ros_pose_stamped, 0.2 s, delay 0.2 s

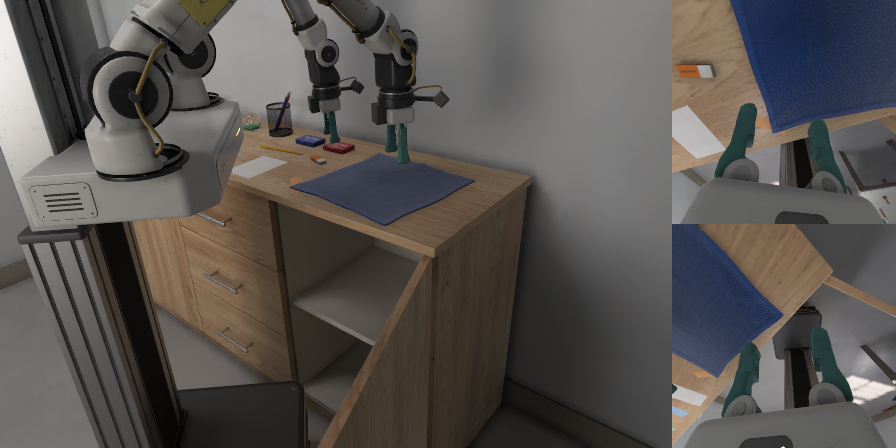R 466 59 947, 1 0 -100, 17 -98 0, 57. L 347 333 909, 5 3 -100, 17 -98 -2, 58. Camera 316 -885 1278, 2 89 -45, 100 -5 -6
right_pose: {position: {x: 0.4656, y: 0.0589, z: 0.9474}, orientation: {x: -0.996, y: -0.087, z: -0.006, w: 0.002}}
right_gripper: {position: 0.0572}
left_pose: {position: {x: 0.3467, y: 0.3333, z: 0.9095}, orientation: {x: -0.996, y: -0.086, z: -0.027, w: 0.012}}
left_gripper: {position: 0.0580}

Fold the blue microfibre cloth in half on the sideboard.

right_pose: {position: {x: 0.4597, y: 0.0704, z: 0.9154}, orientation: {x: -0.987, y: -0.163, z: -0.009, w: 0.008}}
right_gripper: {position: 0.0502}
left_pose: {position: {x: 0.4340, y: 0.3114, z: 0.8876}, orientation: {x: -0.985, y: -0.161, z: -0.061, w: 0.025}}
left_gripper: {position: 0.0500}
